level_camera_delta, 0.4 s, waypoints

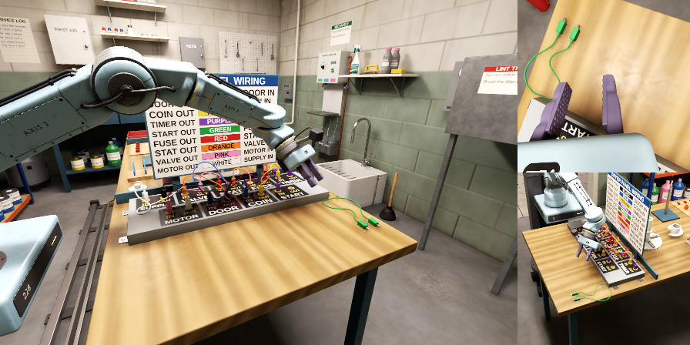R 137 235 565, 59 72 -37, -53 0 -85, 40. Base. Camera 358, 0 35 94, 100 -1 0

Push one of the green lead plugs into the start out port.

R595552476490463475500 B500500500
